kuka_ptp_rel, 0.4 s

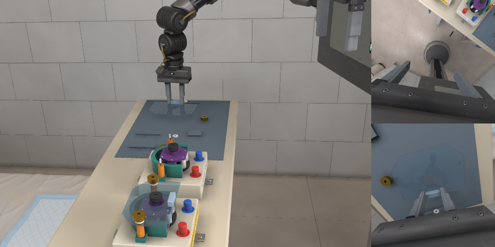R joints 95 59 -121 89 -63 3 -124, 489 -506 46, 1 0 -100, 90 -44 1, 35. L joints 143 27 -83 144 -59 50 -135, 255 141 403, 0 0 -100, 0 -100 0, 110. Torso joints 831. Base. Camera 684 932 623, -14 -90 -42, -98 18 -4

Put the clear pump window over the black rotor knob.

R: PTP_REL {A1 2.24, A2 -6.16, A3 2.98, A4 9.24, A5 -4.07, A6 -1.50, A7 29.76}
R: GRIP(25.1)
L: PTP_REL {A1 0.16, A2 0.01, A3 0.33, A4 -0.25, A5 -0.17, A6 0.47, A7 -0.04}
SET_torso({t1 -2.1})
